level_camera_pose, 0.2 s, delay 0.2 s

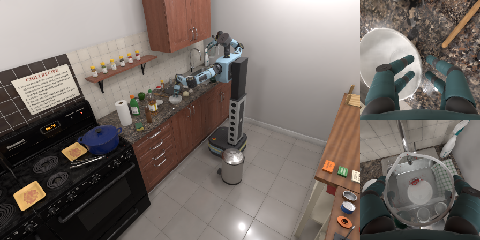R 350 678 2650, -38 75 54, 82 0 57, 112, tips 19 -67 128, 19 67 129, -19 60 133, -19 -62 132. L -153 1019 2013, -26 94 -22, 0 23 97, 21, tips 18 19 131, 19 -19 131, -19 -19 131, -19 19 131. Base. Camera 1984, -6 56 83, 100 10 0
R588669913462575554582500557112t500500500i500500500m500500500r500500500 L462755753474594478500523597021t500500500i500500500m500500500r500500500 B500500500

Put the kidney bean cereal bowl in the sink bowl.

R588669913462575554582500557102t499519505i502470505m502441496r502561497 L462755753474594478501523597011t500494500i500505500m500505500r500496500
